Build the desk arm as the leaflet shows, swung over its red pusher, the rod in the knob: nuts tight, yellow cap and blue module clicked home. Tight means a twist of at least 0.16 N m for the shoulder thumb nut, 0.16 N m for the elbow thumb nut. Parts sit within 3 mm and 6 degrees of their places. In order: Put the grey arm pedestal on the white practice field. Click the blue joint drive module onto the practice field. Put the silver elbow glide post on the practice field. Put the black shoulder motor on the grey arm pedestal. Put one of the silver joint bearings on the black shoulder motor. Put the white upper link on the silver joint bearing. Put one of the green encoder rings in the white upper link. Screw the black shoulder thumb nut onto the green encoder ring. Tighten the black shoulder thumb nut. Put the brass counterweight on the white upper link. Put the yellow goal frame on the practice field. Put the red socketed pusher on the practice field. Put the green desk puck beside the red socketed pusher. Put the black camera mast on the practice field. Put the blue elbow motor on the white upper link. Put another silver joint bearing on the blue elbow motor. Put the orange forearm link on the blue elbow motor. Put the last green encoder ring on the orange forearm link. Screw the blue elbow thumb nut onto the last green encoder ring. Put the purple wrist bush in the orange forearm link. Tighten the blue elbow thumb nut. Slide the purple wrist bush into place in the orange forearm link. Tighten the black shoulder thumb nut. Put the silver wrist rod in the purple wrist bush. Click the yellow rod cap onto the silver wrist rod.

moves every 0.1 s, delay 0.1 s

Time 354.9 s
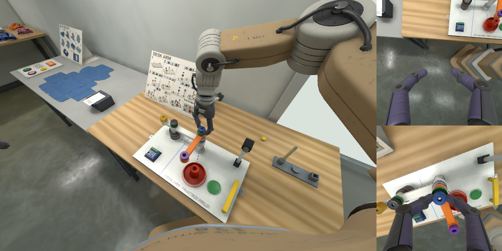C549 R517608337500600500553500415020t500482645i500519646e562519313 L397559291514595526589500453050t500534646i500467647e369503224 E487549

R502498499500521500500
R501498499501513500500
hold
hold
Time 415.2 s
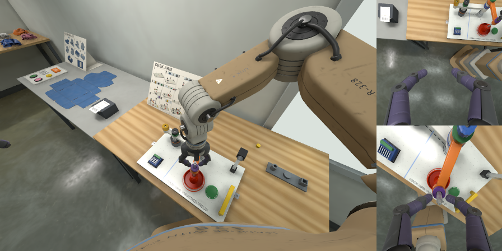C549 R509623306502600501600498504028t500477645i500522646e552523312 L397559292514595526589500453050t500534646i500467647e370503224 E487549

R502480499
R503471501
R505469505501501500500
R514477514502501500500t500495500i500505500e515481497
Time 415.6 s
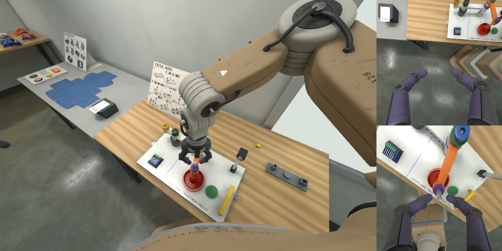C549 R510616306502600501600498504028t500478646i500522646e554518311 L397559292514595526589500453050t500534646i500467647e370503224 E487549

R527488526502500500500
R538499535503500500500
R546508539504500500500
R549515537505500500500
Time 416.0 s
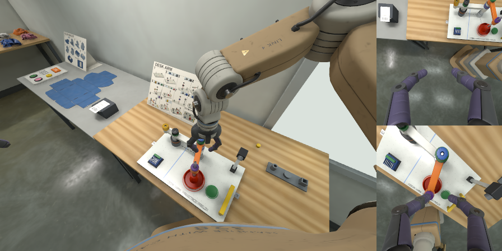C549 R519611316502600504600498503036t500473646i500526646e565513311 L397559292514595527589500453050t500534646i500467647e370503225 E487549

R551520536505500501500
R552522533505500501500
R553523530506500501500e546529499
R554525527507500500500e549532495
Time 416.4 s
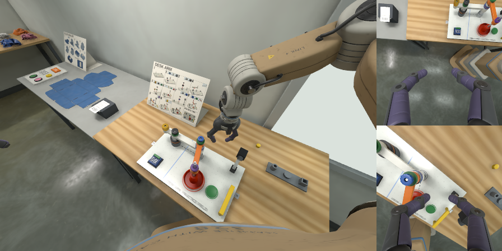C549 R540619332501599510600499503037t500473646i500527646e582518312 L397559292514595527589500453050t500534646i500467647e369503224 E487549

R556527526507500500500e546533491
R556527524506500500500e542529487
R555527521506500501500e541529483
R556528518506500501500e537526481 Le501499502
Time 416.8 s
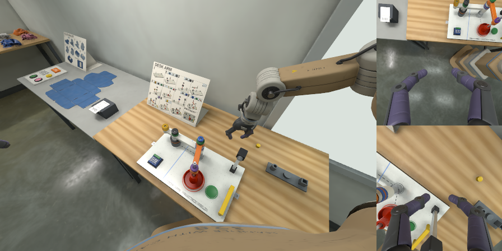C549 R562630343500598518600499503037t500473646i500527646e601531308 L397559292514595527589500453050t500534646i500467647e369503224 E487549

R556527516506500500500
R556528513506500500500
R555527511505500501500e522521482
R549523508504500501500e518519483
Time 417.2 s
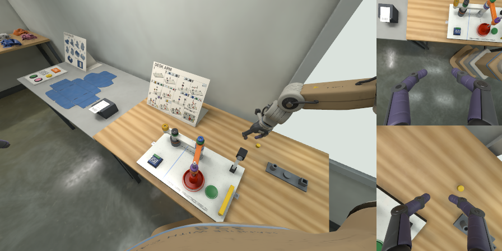C549 R586642350500597525600499503038t500473646i500527646e615540300 L397559292514595527589500453050t500534646i500467647e369503224 E487549

R539518504504500501500e512514488
R524511502
R510504500
hold
